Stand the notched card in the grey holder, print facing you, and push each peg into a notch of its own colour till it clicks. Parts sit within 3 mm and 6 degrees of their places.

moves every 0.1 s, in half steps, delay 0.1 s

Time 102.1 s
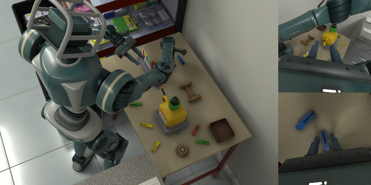C559 R556898540521598501504500400036e533817469 L509832497576538447441505419036e397833540

hold
R502504499500500500464
hold
hold
hold
hold
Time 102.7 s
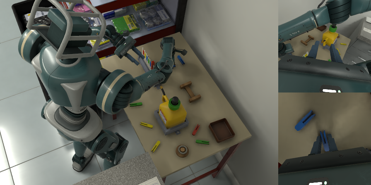C559 R556898540521598501504500400017e533817470 L509832496576538447441505419036e397833540

hold
R500502500
R500490500
R500472500
R499448498501500502500
R493434490502502506500
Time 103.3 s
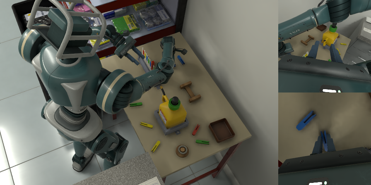C559 R556895540521598501504500400015e535816468 L509832497576538447441505419036e397833540

R481436472504510514500
R470440455506516520500
R461442442510520525500
R458442437510522529500
R455444434510522529500
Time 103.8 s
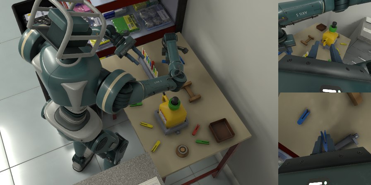C559 R550879531508600505493506400015e549812453 L509832497576538447441505419036e397833540

R455444434510522529500e537490412
R454444435508522530500e531486414
R455442436510522532500
R455442436511522531500
R456442435510522529500
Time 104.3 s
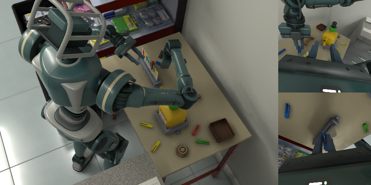C559 R538864513483597516471511405015e559810429 L509832497576538447441505419036e397833540

R455444436510522529500
R455442436510522529500
R456442438510520529500
R458446441510520529500
R470458455508516523500
